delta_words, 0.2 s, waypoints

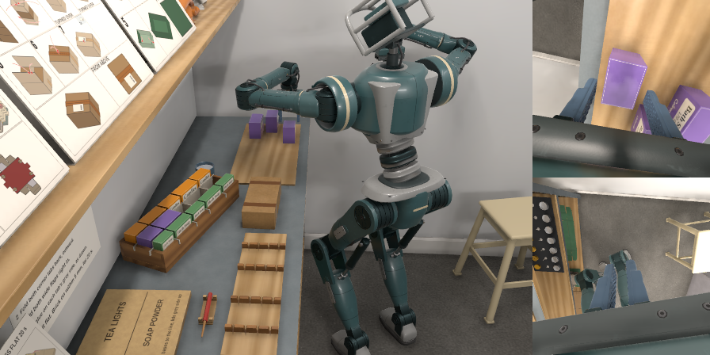R 489 693 2057, 1 100 1, 98 -1 19, 15. L 74 837 1963, 0 100 0, -99 0 10, 62. Base. Camera 943, -1 49 87, 100 3 0

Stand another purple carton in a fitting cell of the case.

R down 1 near 1 L left 2 down 14 tipaway 0 B500500500
